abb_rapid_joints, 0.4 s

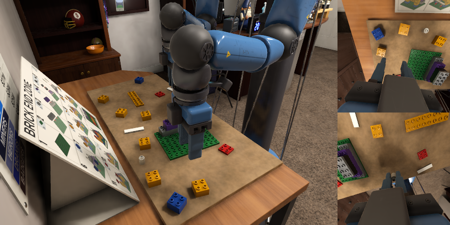R joints -33 7 106 -1 -113 42, 406 -9 112, 0 -1 -100, -17 -98 1, 14. L joints 10 21 86 0 -107 -20, 553 296 112, 0 0 -100, -19 -98 0, 44. Torso joints 740. Base. Camera 776 605 446, -41 -74 -54, -86 51 -4
T_ROB_R: MoveAbsJ [-32.6,6.6,105.9,-0.5,-112.7,42.4], vmax, fine, tool0;
T_ROB_R: g_MoveTo 14.4;
T_ROB_L: MoveAbsJ [9.6,21.0,85.9,0.0,-106.9,-20.4], vmax, fine, tool0;
T_ROB_L: g_MoveTo 43.8;
Set_torso [740.3];
Set_base [0.0,0.0,0.0];

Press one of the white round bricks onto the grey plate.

T_ROB_R: MoveAbsJ [-39.9,18.4,91.5,0.2,-109.9,48.0], vmax, fine, tool0;
T_ROB_R: g_MoveTo 0.5;
T_ROB_L: MoveAbsJ [10.1,21.4,84.6,0.0,-106.1,-20.9], vmax, fine, tool0;
Set_base [0.1,0.0,0.0];
